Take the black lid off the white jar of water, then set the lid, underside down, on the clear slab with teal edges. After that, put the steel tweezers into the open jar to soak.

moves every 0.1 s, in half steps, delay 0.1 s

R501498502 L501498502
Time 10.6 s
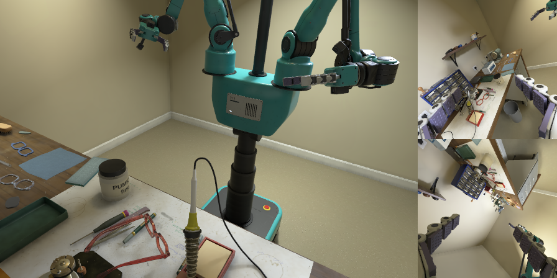C528 R447538528523522405591530529116e491450583 L560543427401513491495529596116e608459487

R501500502 L501500502
R501508502e497512499 L501508502e499512498
R501522502e500526500 L501520502e500526500
R502536503e500540500 L501536502e500540500
R502548503e494550501 L501548502e500550496
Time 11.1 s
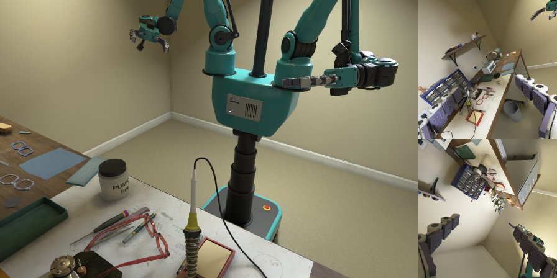C528 R447541527523522405591530529116e491453583 L560546427401513491495529596116e608462487

R502558503e485556502 L501558502e502558487
R501560502e485558502 L501560502e503560489
R501556502e491556500 L501556502e501558493
R501552502e497554499 L502552503e501554497
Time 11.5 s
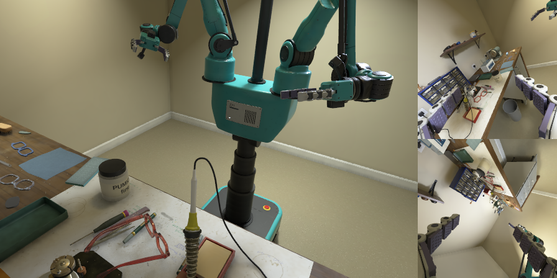C528 R447550528523522405591530529116e489460583 L560555427401513491495529596116e609470485

R501550502e497554499 L502550503e499552498
R501548502e500552500 L502546503e500552500
R501552502e497554499 L501550502e499554498
R501550502e500554500 L501550502e500554500
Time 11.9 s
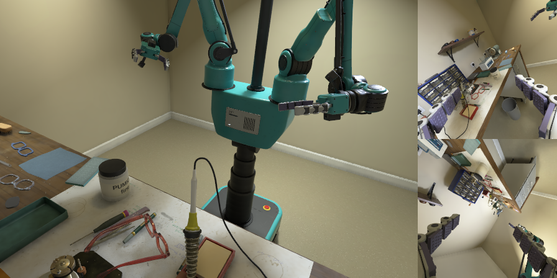C528 R447560527523522405591530529116e489472583 L560565427401513491495529596116e609481485

R501550502e500554500 L501550502e499554498
R501548502e502554499 L501550502e500554500
R502552503e498554501 L501552502e499556498
R502550503e497554499 L501550502e499554498
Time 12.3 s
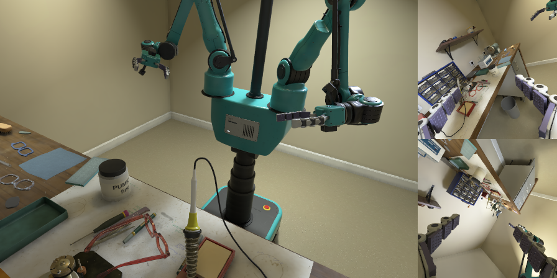C528 R447568527523522405591530529116e489479583 L560573427401513491495529596116e609488485

R501552502e496554500 L501552502e501554497
R501548502e500552500 L501546502e500550500
R501548502e500552500 L502546503e500552500
R501546502e506552499 L501544502e498550505
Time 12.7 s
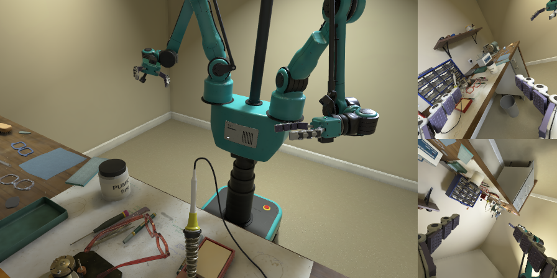C528 R447578527523522405591530529116e489490583 L560584427401513491495529596116e609499485

R501540502e512550498 L501540502e498548508
R501530502e512538498 L501530502e498538508
Re508524498 L501516502e498522505
hold
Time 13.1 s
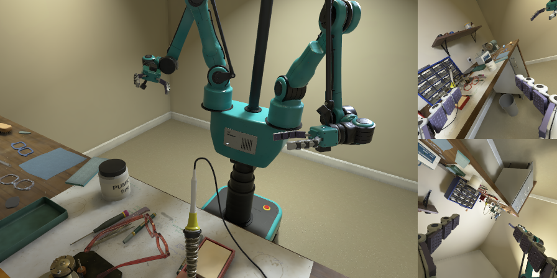C528 R447585527523522405591530529116e491496583 L560590427401513491495529596116e608505487

hold
hold
R497500483504504500482 L482502501502500499500
R496498461510508497500 L460502498503500498500
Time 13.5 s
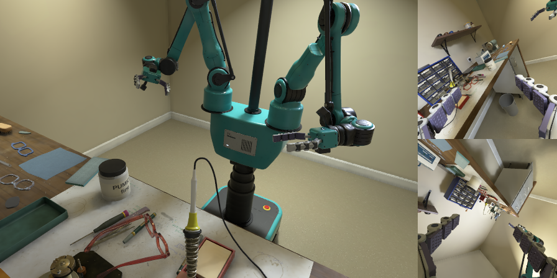C528 R447586527523522405591530529116e491497583 L560591427401513491495529596116e608506487

R494496428518512495500 L428506495505500497500
R491494404521516493500 L403508491508498498500
R491494386526520492500 L384510490510498497500
R490494377528524493500 L375510490511498496500
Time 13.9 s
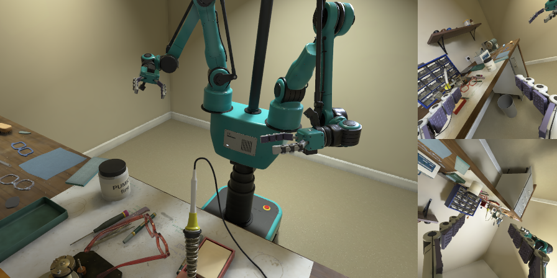C528 R445585515517531407594524526098e498495579 L547592426402515491495525597116e604506486

R489494375530524492500 L372510490511498496500
R488494373530524492500 L372510490511498496500
R488492373530524492500 L371510491509498495500
R487492372530524492500 L370510489509498495500
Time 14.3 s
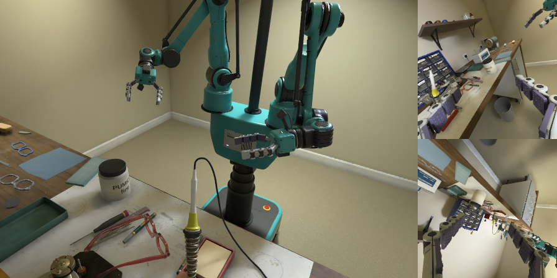C528 R442585490507549413598514516098e512493577 L522595423402519492495518598116e591507485

R490492372530524492500 L370510489510498497500
R490492372527524491500 L370510489511496496500
R489490371527524491500 L370510489511496496500
R487490372528524493500 L371508491511498496500
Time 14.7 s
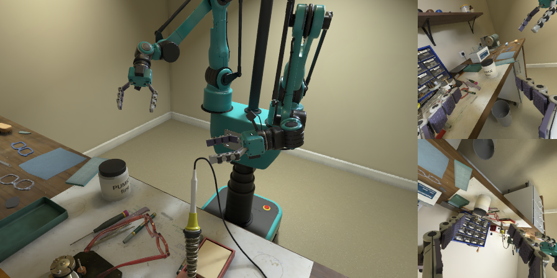C528 R441585471500562422600508506098e513493575 L503597421403521492495513599116e583508484

R489490371530524492500 L371510491511498496500
R490492372530524492500 L372510490511498496500
R490494372529524490500 L371512488511498496500
R489500375527522491500 L374514489509498495500
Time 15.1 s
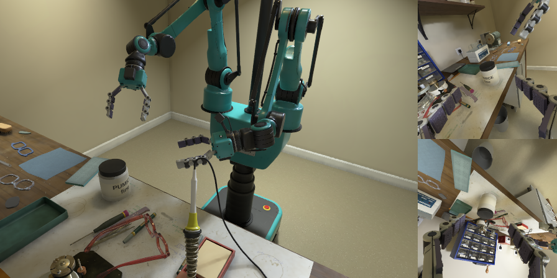C528 R438584446493577437600502491098e505495562 L478599419403525493494505600116e570512483

R489512380526520492500 L378522488509498495500
R490526389522516494500 L387534491507498496500
R491548411514512497500 L407552493506498499500
R492566433508508498500 L426568496
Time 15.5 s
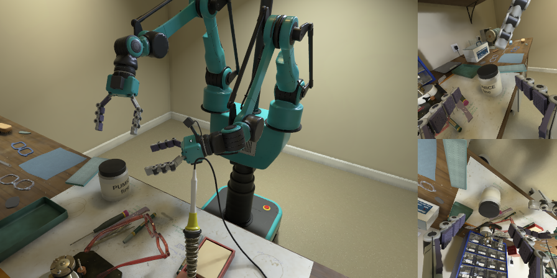C528 R436587428491585449598500482098e499501548 L460604417404528493493501600116e562517482

R494566457 L451564498
R497552474 L468552500
R500528488 L485530502
hold
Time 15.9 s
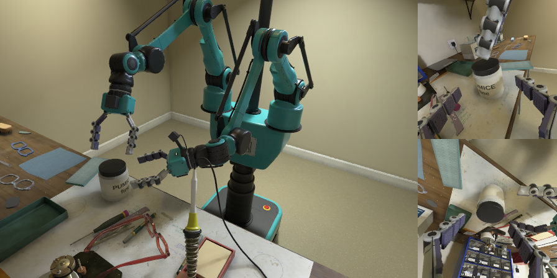C528 R435598420490587451598500480098e494507538 L451615416404527493493500600116e554527477

R503500501
hold
hold
hold
hold
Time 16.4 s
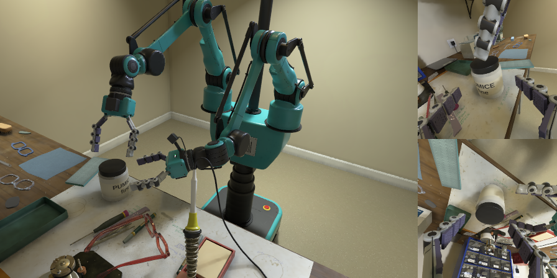C528 R435599420490586451598500480098e494508537 L450616417404527493493500600116e553528476

L503496501
R502494503 L503492501
R502492503
hold
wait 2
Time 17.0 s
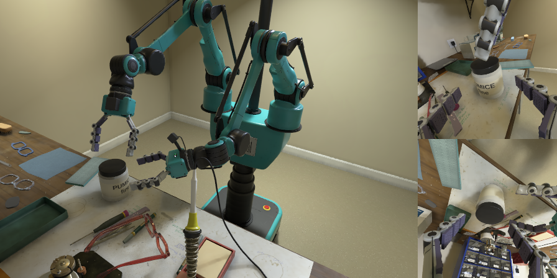C528 R435598420490586451598500480098e494508537 L451615417404527493493500600116e553528476

R502504499 L489502501
R502512496 L475508500
R502522492 L459514500
R503528489 L451516498
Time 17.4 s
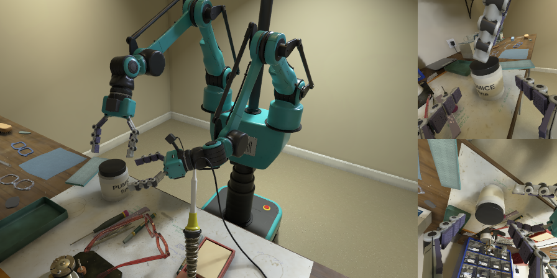C528 R435600420490586451598500480098e494508537 L448616417404527493493500600116e552529476

R503530489 L447518500
R503528489 L447518500
R504524491 L454516501
R503518494 L463510500
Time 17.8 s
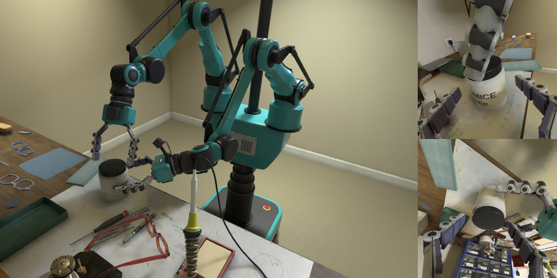C528 R435606418490586451598500480098e492511534 L439620416404527493493500600116e548534476

L478504501
L491500500
R503498501
hold
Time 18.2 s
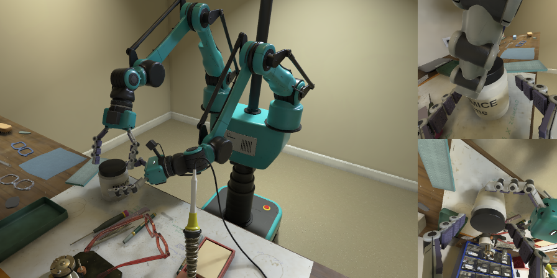C528 R435608417490586451598500480098e492512532 L435621416404527493493500600116e545537476

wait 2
R501496502500500500460 L501496502500500500460
R501496502500500500460 L501496502500500500460
R501496502500500500460 L501496502500500500460
R501496502500500500460
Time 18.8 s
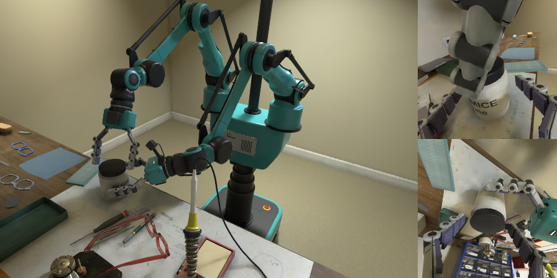C528 R435608417490587451598500480086e492512532 L435621416404527493493500600116e545537476

R501496502500500500460
R503496501500500500490
R503496501500500500490 L503496501500500500460
R503496501501500502490 L503496501500500500460
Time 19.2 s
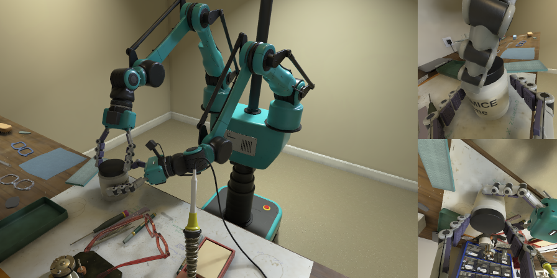C528 R435608417490587451598500480076e492512532 L435621416404527493493500600088e545537476

L502496503500500500490
R503488501 L502496503500500500490
R503480501 L502496503500500500490
R503470501
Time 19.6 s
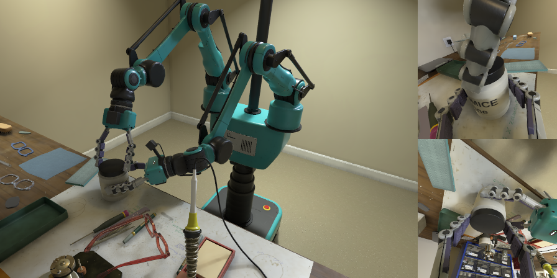C528 R435607417490587452598500480076e492512532 L435621416404527493493500600082e545537476

R503462501
R501454502
R501458502
R501468502
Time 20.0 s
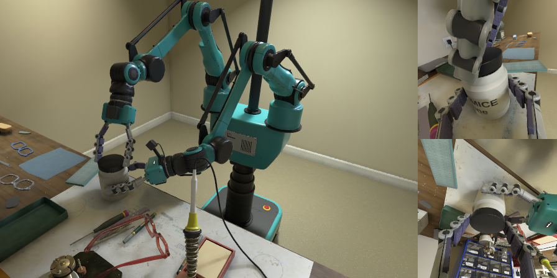C528 R436603417490587451598500480076e493510533 L435621416404527493493500600082e545537476

hold
hold
hold
hold
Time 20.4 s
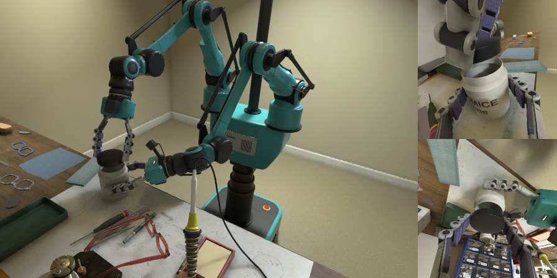C528 R435599417489587451598500480076e493510535 L435621416404528493493500600082e545537476

R487496514500504500500 L502496499500500500534
R470496528500510500500
R446496551499516498500 L501496502
R429496565500522500500 L504496502
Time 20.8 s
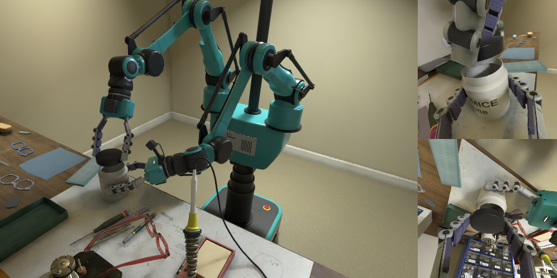C528 R433599418489587452597500478076e493509535 L435621416404528493493500600091e545537476

R417498577500526500500 L518490504
R412502580500528500500 L539480503
R414514579500528500500 L569468505
R421530575500526500500 L592460508
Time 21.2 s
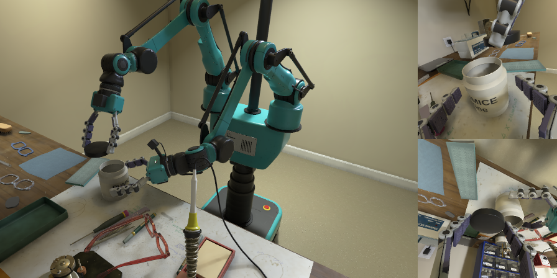C528 R420599430482587453593500464076e491507540 L437620416404528493493500600116e546535476

R436554562501520502500 L609456510501500497500
R450574546501514502500 L616458510500500496500
R466588533 L620462508500500491500
R478592522 L622466509500500488500
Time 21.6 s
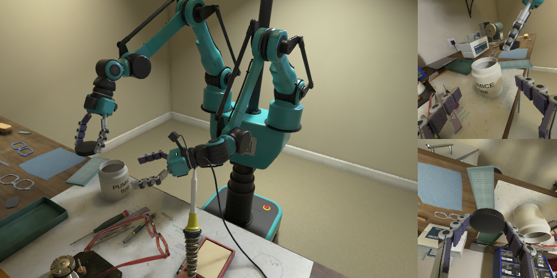C528 R407610442476586456588500452076e484510540 L457613418405529493492500600116e558523478

R487582514 L624468508502502487500
R493566508 L625468510501502486500
R498546505 L625470510501500486500
R500530504 L625470510501500486500
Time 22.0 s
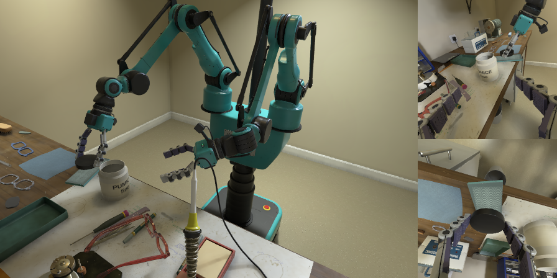C528 R404623444476586456588500452076e480514537 L475609419407536493493500600116e567515482

R502514503 L624470508501500486500
L624470508501500486500
L620470508501500486500
L612472508502500487500
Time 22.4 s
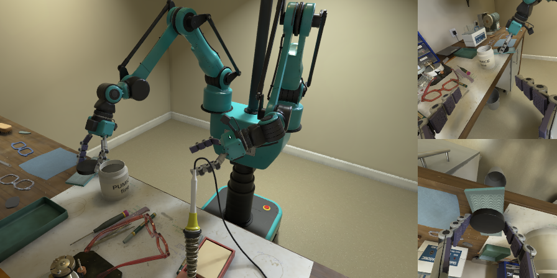C528 R404627444476587456588500452076e479516536 L498604420411544493492500600116e581505491

L591476506501502490500
L567484505501502493500
L539490503
L517494502501500497500
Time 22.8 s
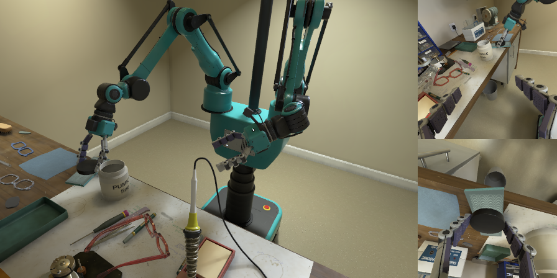C528 R404627444476587456588500452076e479516536 L512600421413549494493500600116e586502495

hold
hold
hold
R501496502500500500513
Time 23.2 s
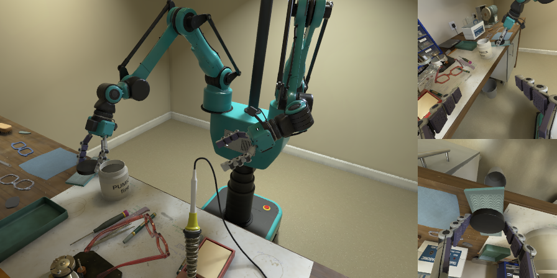C528 R404627444476587456588500452076e479516535 L514600421414550494493500600116e587501496

hold
hold
hold
R501486502
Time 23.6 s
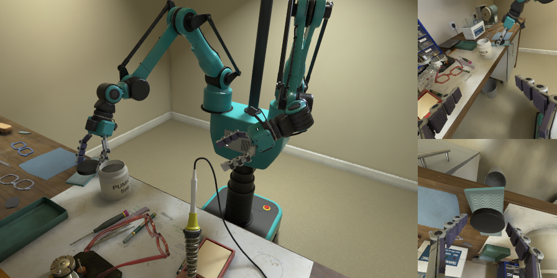C528 R404627444476587456588500452089e479516535 L514600421414550494493500600116e587501496

R501468502
R502440496502494503500
R506412490503486510500
R513392474509468520500
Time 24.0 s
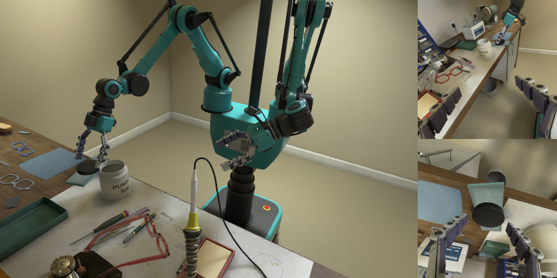C528 R404621444476587456588501453089e480514537 L514600421414550494493500600116e587501496

R519386457514446533500
R526394437520428544500
R529410426525416552500
R534430414529412555500
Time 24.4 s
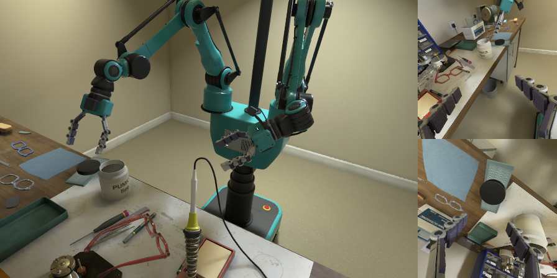C528 R407603436473586456596522484089e486509540 L514600421414550494493500600116e587501496

R537448410532410556500
R538464405533410557500
R539476402534412556500
R541486401534412556500
